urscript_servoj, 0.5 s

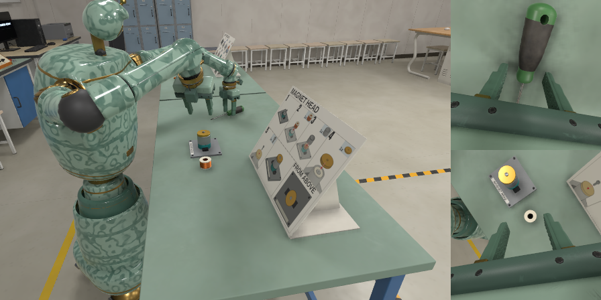R joints 118 45 -83 102 -94 98 122, 509 -128 222, 2 44 -90, 100 -3 0, 55. L joints 121 64 -120 98 123 -90 104, 517 391 23, -1 0 -100, 72 -70 -1, 56. Torso joints 211. Base. Camera 739 -954 540, -16 86 -48, 99 17 -2
servoj([2.0663, 0.7941, -1.4473, 1.7874, -1.6360, 1.7020, 2.1315]) # right
rq_move(127) # right
servoj([2.1191, 1.1159, -2.0863, 1.7083, 2.1391, -1.5750, 1.8112]) # left
rq_move(125) # left
set_torso([0.211])
set_base([0.000, 0.000, 0.0000])

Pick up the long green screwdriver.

servoj([2.1037, 1.1171, -2.0852, 1.7075, 2.1227, -1.5555, 1.8048]) # left
